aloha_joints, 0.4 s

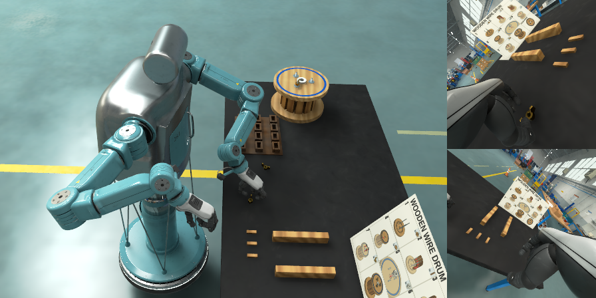R joints 105 104 -75 132 -94 75 -150, 364 -416 1105, 0 1 -100, 100 -1 0, 26, tips 16 18 124, 15 75 125, 6 43 74. L joints 82 3 -101 97 36 -84 98, 450 -72 874, 0 0 -100, -100 8 0, 18, tips 17 -24 106, 17 -70 108, 6 -44 74. Torso joints 309. Base. Camera 616 -1130 2157, -19 70 -69, 96 28 2
[1.428, 0.049, -1.764, 1.701, 0.625, -1.469, 1.707, 0.19, 0.017, -0.024, 0.106, 0.017, -0.070, 0.108, 0.006, -0.044, 0.074, 1.830, 1.820, -1.312, 2.312, -1.645, 1.309, -2.614, 0.27, 0.016, 0.018, 0.124, 0.015, 0.075, 0.125, 0.006, 0.043, 0.074, 0.309, 0.000, 0.000, 0.000]

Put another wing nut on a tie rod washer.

[1.382, 0.042, -1.792, 1.659, 0.578, -1.433, 1.713, 0.19, 0.017, -0.024, 0.106, 0.017, -0.070, 0.108, 0.007, -0.044, 0.074, 1.830, 1.820, -1.312, 2.312, -1.645, 1.309, -2.614, 0.26, 0.015, 0.018, 0.124, 0.015, 0.075, 0.125, 0.006, 0.043, 0.074, 0.309, 0.000, 0.000, 0.000]
